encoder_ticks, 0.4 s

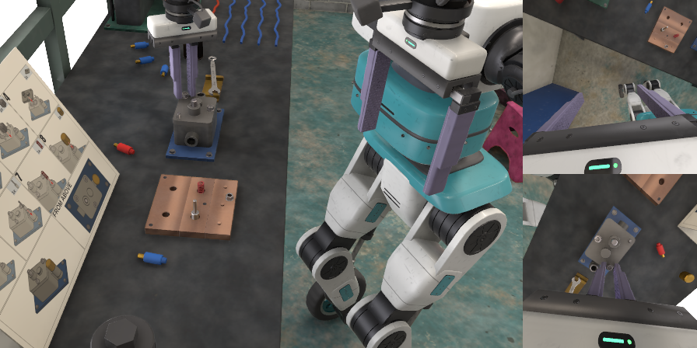R joints 93 54 -88 105 -87 94 143, 450 -261 89, 0 0 -100, 100 -4 0, 19. L joints -24 125 53 103 127 -103 41, 370 310 305, 0 0 -100, 0 -100 0, 128. Torso joints 340. Base. Camera 802 740 727, -37 -68 -63, -90 44 6
3108,2667,1046,3246,1059,3116,3680,19,1771,3470,2656,3220,3495,876,2510,128,340,0,0,2048

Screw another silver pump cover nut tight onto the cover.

3110,2666,1055,3244,1062,3126,3115,19,1770,3470,2656,3221,3494,876,2510,128,341,0,0,2048
